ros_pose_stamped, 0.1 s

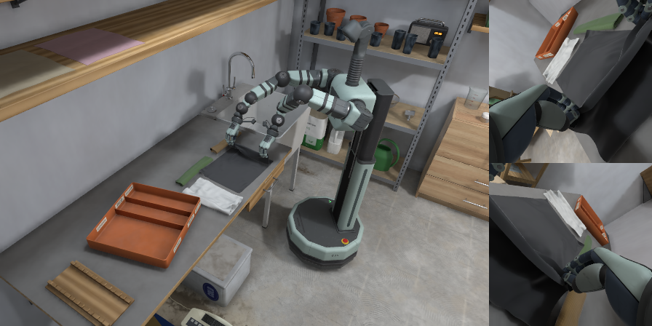R 664 -8 922, 4 4 -100, 60 80 6, 0, tips 13 41 101, 18 49 105, 3 48 104, -11 43 102. L 502 108 924, -2 0 -100, -68 -73 2, 0, tips 14 -39 101, 18 -49 106, 4 -46 104, -10 -42 102. Base. Camera 753 1573 2039, -8 -78 -62, -100 8 3
right_pose: {position: {x: 0.6645, y: -0.0080, z: 0.9225}, orientation: {x: 0.316, y: 0.948, z: 0.026, w: 0.012}}
right_gripper: {position: 0.0000}
right_thumb: {thumb_x: 0.0127, thumb_y: 0.0410, thumb_z: 0.1012}
right_index: {index_x: 0.0182, index_y: 0.0485, index_z: 0.1051}
right_middle: {middle_x: 0.0027, middle_y: 0.0478, middle_z: 0.1041}
right_ring: {ring_x: -0.0106, ring_y: 0.0430, ring_z: 0.1023}
left_pose: {position: {x: 0.5019, y: 0.1081, z: 0.9245}, orientation: {x: 0.931, y: -0.366, z: -0.008, w: 0.006}}
left_gripper: {position: 0.0000}
left_thumb: {thumb_x: 0.0139, thumb_y: -0.0394, thumb_z: 0.1013}
left_index: {index_x: 0.0175, index_y: -0.0488, index_z: 0.1056}
left_middle: {middle_x: 0.0043, middle_y: -0.0458, middle_z: 0.1041}
left_ring: {ring_x: -0.0103, ring_y: -0.0420, ring_z: 0.1023}
base: {forward: 0.0000, left: 0.0000, turn_left: 0.000}

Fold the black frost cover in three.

right_pose: {position: {x: 0.6622, y: -0.0116, z: 0.9239}, orientation: {x: 0.317, y: 0.948, z: 0.028, w: 0.012}}
right_thumb: {thumb_x: 0.0173, thumb_y: 0.0660, thumb_z: 0.0849}
right_index: {index_x: 0.0165, index_y: 0.0276, index_z: 0.0949}
right_middle: {middle_x: 0.0039, middle_y: 0.0387, middle_z: 0.0999}
right_ring: {ring_x: -0.0106, ring_y: 0.0429, ring_z: 0.1023}
left_pose: {position: {x: 0.4999, y: 0.1047, z: 0.9261}, orientation: {x: 0.931, y: -0.366, z: -0.008, w: 0.003}}
left_thumb: {thumb_x: 0.0171, thumb_y: -0.0645, thumb_z: 0.0859}
left_index: {index_x: 0.0162, index_y: -0.0264, index_z: 0.0946}
left_middle: {middle_x: 0.0043, middle_y: -0.0377, middle_z: 0.0999}
base: {forward: -0.0010, left: -0.0014, turn_left: 0.000}
